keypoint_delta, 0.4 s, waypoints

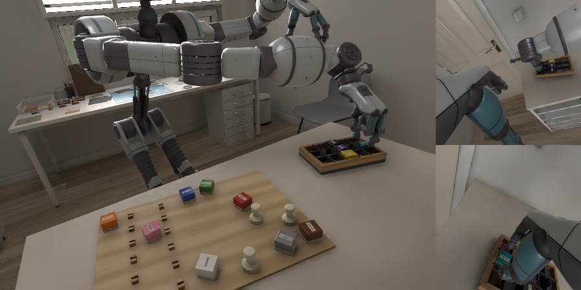R 421 365 696, 1 100 -2, 19 -2 -98, 24, tips 21 26 154, 22 88 155, 9 54 83. L 332 102 1063, 0 100 0, -70 0 71, 119, tips 22 14 152, 30 -130 154, 6 -130 154. Camera 425, -4 44 89, 100 10 0

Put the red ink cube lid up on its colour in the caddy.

R463460479489500502509500498t500499500i500503500m500500509 L500500500
